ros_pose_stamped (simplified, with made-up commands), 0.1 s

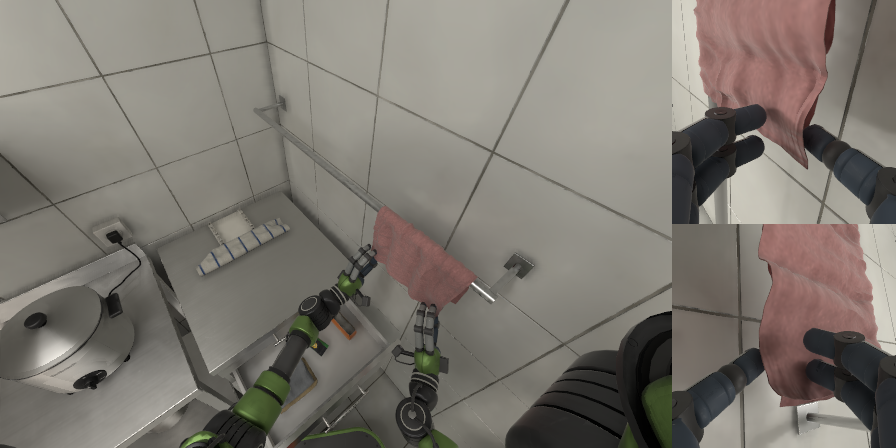R 362 -277 567, 79 -21 57, -35 61 71, 24, tips 0 -20 146, 12 21 147, -12 22 147. L 537 -175 581, 33 -58 74, 36 -65 -67, 23, tips 0 20 145, 12 -20 146, -12 -20 146. Base. Head -8 48. Camera 110 -12 1195, 66 -9 -74, -14 -99 0
right_pose: {position: {x: 0.3622, y: -0.2771, z: 0.5670}, orientation: {x: 0.283, y: 0.368, z: 0.341, w: 0.818}}
right_gripper: {position: 0.0242}
right_thumb: {thumb_x: 0.0000, thumb_y: -0.0200, thumb_z: 0.1458}
right_index: {index_x: 0.0115, index_y: 0.0211, index_z: 0.1465}
right_middle: {middle_x: -0.0115, middle_y: 0.0215, middle_z: 0.1466}
left_pose: {position: {x: 0.5372, y: -0.1753, z: 0.5809}, orientation: {x: -0.092, y: 0.348, z: -0.903, w: 0.237}}
left_gripper: {position: 0.0231}
left_thumb: {thumb_x: 0.0000, thumb_y: 0.0202, thumb_z: 0.1453}
left_index: {index_x: 0.0115, index_y: -0.0200, index_z: 0.1464}
left_middle: {middle_x: -0.0115, middle_y: -0.0200, middle_z: 0.1465}
base: {forward: 0.0000, left: 0.0000, turn_left: 0.000}
head: {pan: -0.139, tilt: 0.838}

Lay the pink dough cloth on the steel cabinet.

right_pose: {position: {x: 0.3621, y: -0.2772, z: 0.5669}, orientation: {x: 0.283, y: 0.368, z: 0.341, w: 0.817}}
right_gripper: {position: 0.0146}
right_thumb: {thumb_x: 0.0000, thumb_y: -0.0140, thumb_z: 0.1458}
right_index: {index_x: 0.0115, index_y: 0.0161, index_z: 0.1465}
right_middle: {middle_x: -0.0115, middle_y: 0.0165, middle_z: 0.1466}
left_pose: {position: {x: 0.5372, y: -0.1752, z: 0.5810}, orientation: {x: -0.092, y: 0.348, z: -0.902, w: 0.237}}
left_gripper: {position: 0.0144}
left_thumb: {thumb_x: 0.0000, thumb_y: 0.0152, thumb_z: 0.1453}
left_index: {index_x: 0.0115, index_y: -0.0150, index_z: 0.1464}
left_middle: {middle_x: -0.0115, middle_y: -0.0151, middle_z: 0.1465}
head: {pan: -0.142, tilt: 0.838}
